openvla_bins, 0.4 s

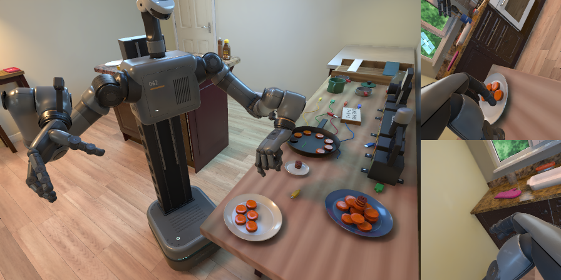R -280 60 466, 82 56 -11, -48 57 -66, 96, tips 17 -13 122, 29 106 123, 6 107 125, -18 107 121. L 197 98 728, 19 95 26, 84 -29 46, 24, tips 17 -19 124, 26 -74 125, 6 -44 75, -13 -40 67. Camera 576, -7 -84 -54

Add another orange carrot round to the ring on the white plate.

128 128 128 128 128 128 255 128 128 128 128 128 128 128 128 128 128 128 128 155 111 150 117 84 95 63 128 128 128 128 128 128 128 128 128 128 128 128
